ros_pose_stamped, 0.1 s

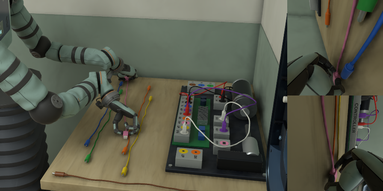R 446 -94 843, -5 -68 -73, 100 -8 0, 8, tips 14 22 91, 15 50 92, 5 36 62. L 475 400 843, -6 68 -73, -100 -9 0, 6, tips 14 -25 90, 15 -50 92, 6 -37 62. Base. Camera 385 -1238 1484, 9 91 -40, 100 -9 1
right_pose: {position: {x: 0.4458, y: -0.0941, z: 0.8426}, orientation: {x: 0.681, y: 0.633, z: -0.272, w: 0.249}}
right_gripper: {position: 0.0084}
right_thumb: {thumb_x: 0.0140, thumb_y: 0.0223, thumb_z: 0.0906}
right_index: {index_x: 0.0149, index_y: 0.0503, index_z: 0.0923}
right_middle: {middle_x: 0.0051, middle_y: 0.0363, middle_z: 0.0623}
left_pose: {position: {x: 0.4750, y: 0.3998, z: 0.8427}, orientation: {x: -0.686, y: 0.629, z: 0.270, w: 0.248}}
left_gripper: {position: 0.0056}
left_thumb: {thumb_x: 0.0144, thumb_y: -0.0253, thumb_z: 0.0901}
left_index: {index_x: 0.0151, index_y: -0.0501, index_z: 0.0917}
left_middle: {middle_x: 0.0057, middle_y: -0.0370, middle_z: 0.0622}
base: {forward: 0.0000, left: 0.0000, turn_left: 0.000}

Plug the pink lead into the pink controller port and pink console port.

right_pose: {position: {x: 0.4457, y: -0.0944, z: 0.8419}, orientation: {x: 0.681, y: 0.633, z: -0.272, w: 0.249}}
right_gripper: {position: 0.0065}
right_thumb: {thumb_x: 0.0142, thumb_y: 0.0214, thumb_z: 0.0905}
right_index: {index_x: 0.0159, index_y: 0.0443, index_z: 0.0923}
right_middle: {middle_x: 0.0047, middle_y: 0.0362, middle_z: 0.0622}
left_pose: {position: {x: 0.4753, y: 0.3997, z: 0.8426}, orientation: {x: -0.686, y: 0.629, z: 0.269, w: 0.248}}
left_gripper: {position: 0.0000}
left_thumb: {thumb_x: 0.0164, thumb_y: -0.0423, thumb_z: 0.0811}
left_index: {index_x: 0.0181, index_y: -0.0341, index_z: 0.0807}
left_middle: {middle_x: 0.0057, middle_y: -0.0370, middle_z: 0.0595}
base: {forward: -0.0002, left: -0.0001, turn_left: 0.000}
